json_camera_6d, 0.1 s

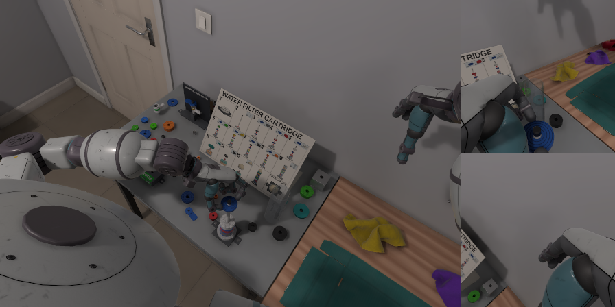R 402 -47 674, -4 59 81, 31 -76 57, 119, tips 21 -14 152, 30 130 154, 6 130 155. L -5 159 908, 21 85 49, -85 40 -34, 29, tips 25 -25 136, 24 -91 138, 9 -56 78. Base. Camera 1063, 4 -59 -81
{"right": {"position": [0.402, -0.047, 0.674], "rotation": [-0.950, -0.273, 0.152, 0.310, -0.760, 0.572], "gripper": 0.119, "thumb": [0.021, -0.014, 0.152], "index": [0.030, 0.130, 0.154], "middle": [0.006, 0.130, 0.155]}, "left": {"position": [-0.005, 0.159, 0.908], "rotation": [0.483, 0.343, -0.806, -0.851, 0.401, -0.340], "gripper": 0.029, "thumb": [0.025, -0.025, 0.136], "index": [0.024, -0.091, 0.138], "middle": [0.009, -0.056, 0.078]}, "base": [0.000, 0.000, 0.000]}

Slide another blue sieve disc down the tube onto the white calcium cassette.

{"right": {"position": [0.403, -0.047, 0.674], "rotation": [-0.950, -0.273, 0.152, 0.310, -0.760, 0.572], "gripper": 0.119, "thumb": [0.021, -0.014, 0.152], "index": [0.030, 0.130, 0.154], "middle": [0.006, 0.130, 0.155]}, "left": {"position": [-0.007, 0.184, 0.942], "rotation": [0.484, 0.342, -0.805, -0.850, 0.402, -0.340], "gripper": 0.025, "thumb": [0.024, -0.027, 0.136], "index": [0.024, -0.089, 0.137], "middle": [0.009, -0.056, 0.078]}, "base": [0.000, 0.000, 0.000]}
